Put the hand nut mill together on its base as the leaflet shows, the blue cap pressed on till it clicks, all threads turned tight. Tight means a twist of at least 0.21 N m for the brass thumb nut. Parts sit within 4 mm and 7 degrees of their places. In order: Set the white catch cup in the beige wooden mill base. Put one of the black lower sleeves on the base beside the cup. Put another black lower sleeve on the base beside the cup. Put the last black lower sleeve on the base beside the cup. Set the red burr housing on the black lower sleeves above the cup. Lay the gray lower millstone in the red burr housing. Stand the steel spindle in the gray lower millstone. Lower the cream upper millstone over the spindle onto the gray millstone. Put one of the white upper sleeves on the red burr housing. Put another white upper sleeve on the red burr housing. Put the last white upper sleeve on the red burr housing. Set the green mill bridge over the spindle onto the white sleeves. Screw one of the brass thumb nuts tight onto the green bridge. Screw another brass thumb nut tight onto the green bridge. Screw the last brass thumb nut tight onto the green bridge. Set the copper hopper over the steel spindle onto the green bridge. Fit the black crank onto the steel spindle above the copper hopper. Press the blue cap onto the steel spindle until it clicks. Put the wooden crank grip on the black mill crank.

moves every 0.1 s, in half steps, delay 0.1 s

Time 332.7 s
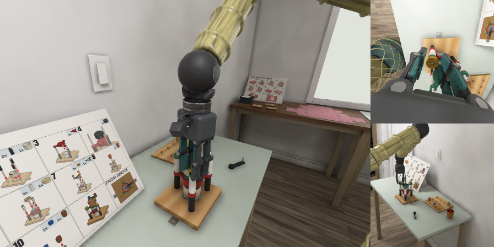C520 R509560345500600500430500571035e566426418

R502500500500398500500e503530528
R500498500500398500500
R502500500498396500500e503528524
R500498498498396500500
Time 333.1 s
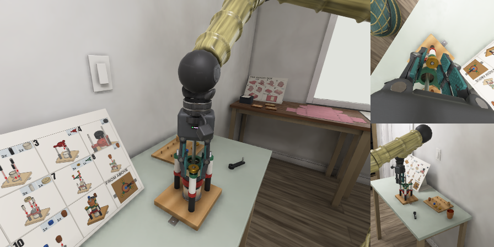C520 R509560345500600501400500500035e566433424

R500500500500398500500e502526520
R500500500500398500500
R500500500500396500500e502522516
R500500500500396502500
